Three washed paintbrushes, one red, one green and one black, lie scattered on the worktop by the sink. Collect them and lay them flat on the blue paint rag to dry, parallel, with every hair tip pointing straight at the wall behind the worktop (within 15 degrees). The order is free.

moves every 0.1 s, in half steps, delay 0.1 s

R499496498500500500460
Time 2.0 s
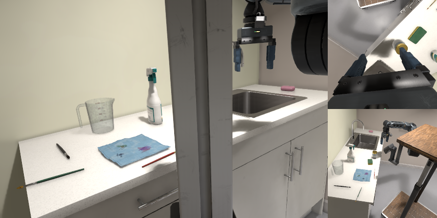C515 R577524443500600500400500501094e656480402

R491504495500500500460
R478516490500502500460
R458530481499508498500
R435540476500516500460
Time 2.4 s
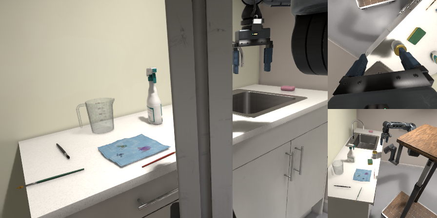C515 R571528441500600500400500505077e654481405

R418546474500524500460
R412546472500532500500
R412544472500536500500
R414540473500536500500
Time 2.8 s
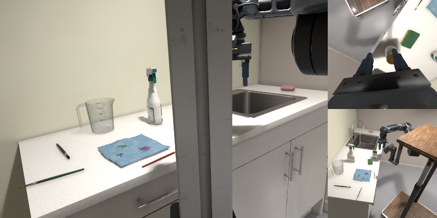C515 R555537437500600500403500525049e643480417

R417538473501536502500
R417536473501536502500
R419536472501538502500
R419534469500538500500
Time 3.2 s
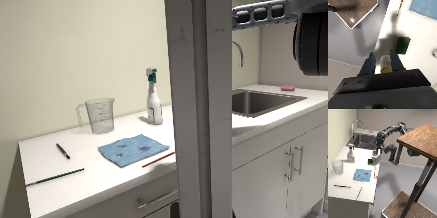C515 R538546431500600500413500549042e628480429

R418536464500536500500
R417538460500536500500
R415540454501534502500
R416540450501530502500
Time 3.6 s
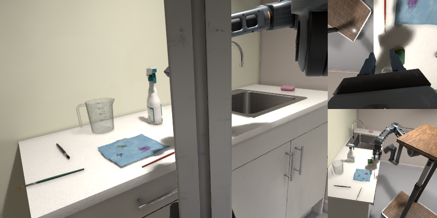C515 R518556422500600500430500571042e608482439

R418540446500522500500
R421542443500512500500
R435540448501506502500
R451534457501502502500
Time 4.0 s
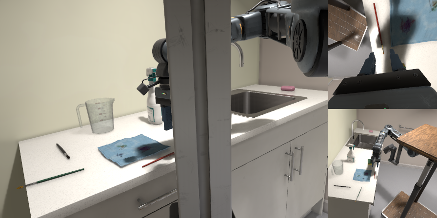C515 R504564412500600500436500577042e586487445

R468528472
R483522483
R494514492
hold
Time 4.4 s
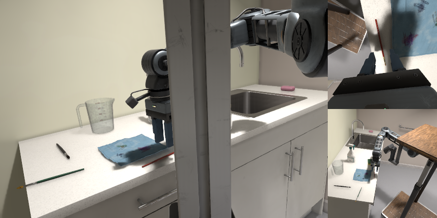C515 R500569408500600500436500577042e579491446

hold
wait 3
R503494497
hold
hold
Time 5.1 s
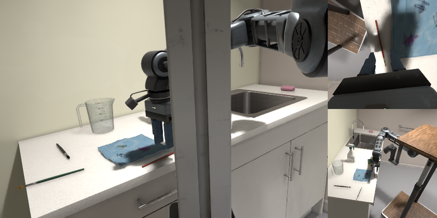C515 R500569408500600500436500577042e580491446

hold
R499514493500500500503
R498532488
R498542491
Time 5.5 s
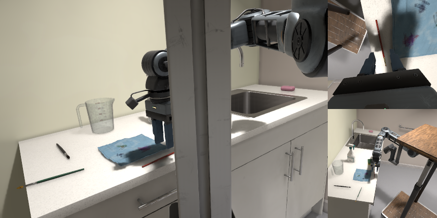C515 R500571408500600500436500577042e578493446

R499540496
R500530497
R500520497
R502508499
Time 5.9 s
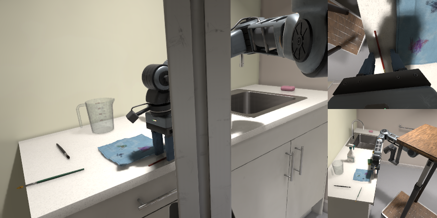C515 R499579407500600500436500577045e577498446

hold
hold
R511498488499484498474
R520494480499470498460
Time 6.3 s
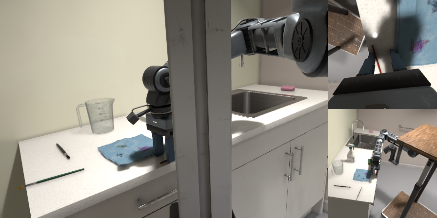C515 R499579407500600500436500577045e578497446

R519494482500476500460
R508494494500490500460
R503496497500498500460
R502496499500500500467
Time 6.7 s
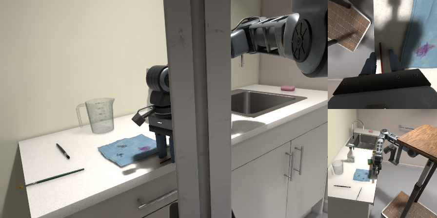C515 R502579405500600500426500567028e579497446

hold
hold
hold
R500496500
